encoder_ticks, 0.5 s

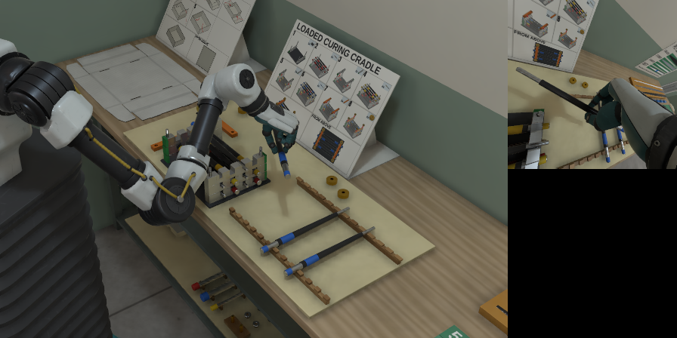R joints 17 36 108 6 -101 55, 455 -471 167, -1 0 -100, 57 -82 0, 2, tips 15 34 124, 16 58 125, 7 45 63, -10 43 56, -22 42 51. Torso joints 348. Base. Camera -793 -1117 1138, 70 40 -59, 50 -87 0
2238,2458,3282,2116,896,2673,2,15,34,124,16,58,125,7,45,63,-10,43,56,-22,42,51,348,0,0,2048

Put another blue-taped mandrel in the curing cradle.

2310,2234,3295,2008,919,2400,0,17,46,120,18,45,120,7,46,63,-11,43,55,-22,42,51,348,0,0,2048
